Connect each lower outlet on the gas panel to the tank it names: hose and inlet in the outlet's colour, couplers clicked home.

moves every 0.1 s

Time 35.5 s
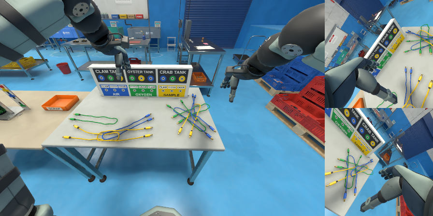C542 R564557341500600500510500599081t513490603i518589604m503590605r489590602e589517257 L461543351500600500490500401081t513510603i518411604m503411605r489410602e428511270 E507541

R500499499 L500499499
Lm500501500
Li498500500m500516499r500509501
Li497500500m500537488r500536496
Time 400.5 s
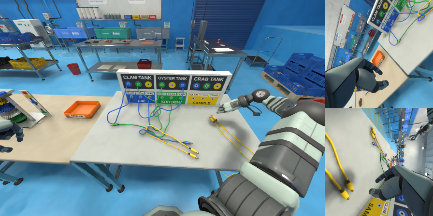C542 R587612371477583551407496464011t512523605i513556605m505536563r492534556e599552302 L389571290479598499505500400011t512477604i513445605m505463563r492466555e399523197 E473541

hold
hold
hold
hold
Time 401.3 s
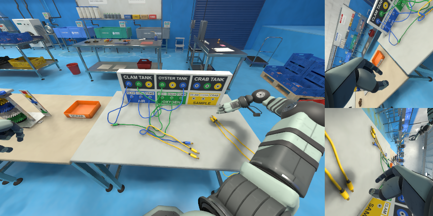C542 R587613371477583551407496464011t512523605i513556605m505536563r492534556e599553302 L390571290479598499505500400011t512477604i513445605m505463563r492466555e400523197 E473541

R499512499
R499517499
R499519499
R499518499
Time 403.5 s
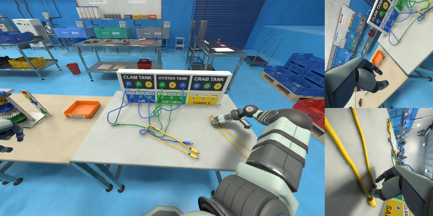C542 R588637371480582553405497469011t512523605i513556605m505536563r492534556e599563306 L390571290479598499505500400011t512477604i513445605m505463563r492466555e400523197 E473541

hold
hold
R500499499
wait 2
R500500499t501500499
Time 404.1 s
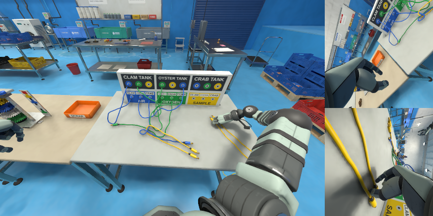C542 R588637371480582554405497470011t512523605i513556605m505536563r492534556e599563306 L390571290479598499505500400011t512477604i513445605m505463563r492466555e400523197 E473541

R499502499
R500499499
Rt502500500
R499498499
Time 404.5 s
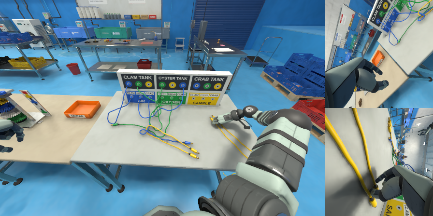C542 R588637372481582554405497470011t512523604i513556605m505536563r492534556e599563306 L390571290479598499505500400011t512477604i513445605m505463563r492466555e400522197 E473541

Rt501500501
hold
hold
R500500499500500501500
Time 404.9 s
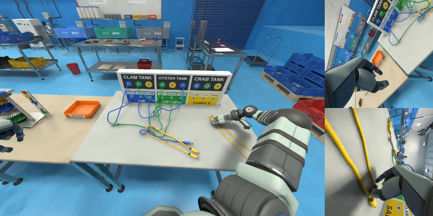C542 R588637372480582554405497470011t513523605i513556605m505536563r492534556e599563306 L390571290479598499505500400011t512477604i513445605m505463563r492466555e400522197 E473541

Rt500502500
R501500499t500505500i500497501
Rt501505500i500497500
Rt501505500i500495500
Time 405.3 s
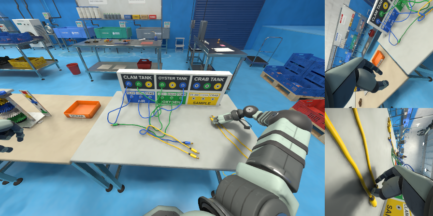C542 R588637372480582554405496470007t512526605i513554606m505536563r492534556e599564306 L390571290479598499505500400011t512477604i513445605m505463563r492466555e400523197 E473541

Rt501505500i501494500
Rt501506500
Rt501506500i501494500
Rt501506500i500494500
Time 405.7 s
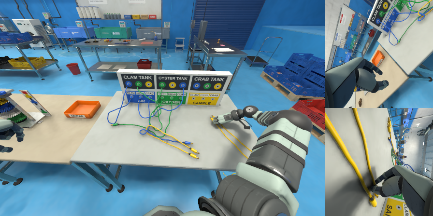C542 R588637372480582554405496470000t512531605i514550606m505536563r492534556e600564306 L390571290479598499505500400011t512477604i513445605m505463563r492466555e400523197 E473541

Rt501506498i500494498
Rt502517494i503483494m500500498r500500498
Rt504525490i505475489m500500497
Rt503523491i504476490r500500497
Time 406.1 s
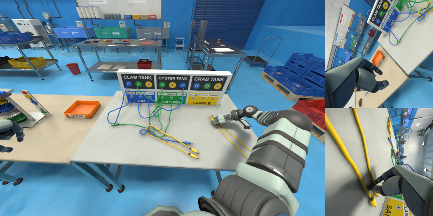C542 R588637372480582554405496470000t512532605i514548606m505536561r492534554e600564306 L390571290479598499505500400011t512477604i513445605m505463563r492466555e400523197 E473541

Rt503525489i504474488m500500497
Rm500500497r500500498
Rr500500498
Ri505475488m500500497r500500498
hold
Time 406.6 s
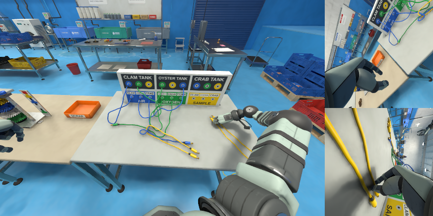C542 R588637372480582553405496470000t511532605i513548606m505537556r492534551e600564306 L390571290479598499505500400011t512477604i513445605m505463563r492466555e400522197 E473541

R500499499i505474488m500500497r500500498
R500496499t504526488i505474487r500500498
R500493499t503523491i504477490m500501498r500501498
R499484499501501500500t503516494i503483493r500501498
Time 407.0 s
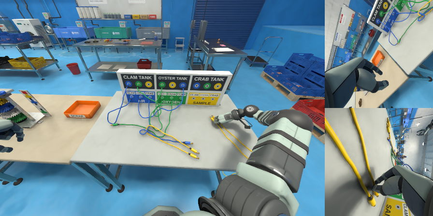C542 R588635371480582553405496470000t512532605i514548607m505537554r492534548e599563306 L390571290479598499505500400011t512477604i513445605m505463563r492466555e400522197 E473541

R498476499501503501500t502514495i502486495m500501499
R497467501501505501500r500501499
R497463504501507501500
R493465512501509502500
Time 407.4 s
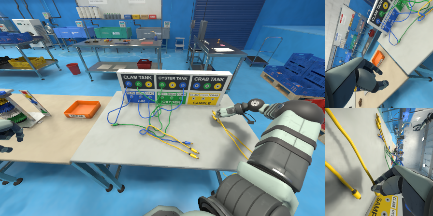C542 R588622374483581556403495478000t512532605i514548607m505538553r492536547e597554305 L390571290479598499505500400011t512477604i513445605m505463563r492466555e400523197 E473541

R489473521502510502500
R485483531502510502500
R482493538502510502500
R482502538501509502500
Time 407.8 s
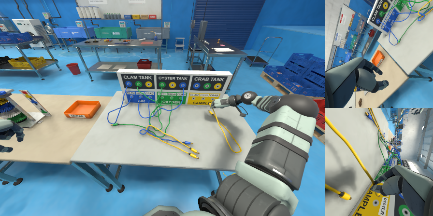C542 R581616388489579560401492493000t512532605i514548607m505538553r492536547e593550308 L390571290479598499505500400011t512477604i513445605m505463563r492466555e400522197 E473541

R484507534501508501500t502517494i502483493
R488508525502506501500t503519493i503481492
R491507516502504501500t503521492i504479491
R495505508t503519493i504481492r500501500
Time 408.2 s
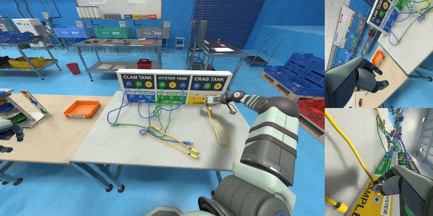C542 R577620398493578562400491500000t511532605i513548606m505538553r492536547e590556312 L390571290479598499505500400011t512477604i513445605m505463563r492466555e400522197 E473541

R498503502500501500500t502514495i502485495
hold
hold
hold
hold
